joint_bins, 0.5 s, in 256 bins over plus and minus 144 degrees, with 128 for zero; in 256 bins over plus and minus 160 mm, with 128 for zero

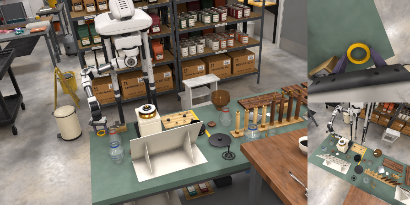R joints 100 82 -108 105 -103 75 -152, 557 -336 15, -1 1 -100, -35 -94 -1, 66. Torso joints 684. Base. Camera 2274 -204 1117, -87 14 -48, 22 97 -12

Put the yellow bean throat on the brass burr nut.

128 129 130 130 130 130 129 129 127 128 128 128
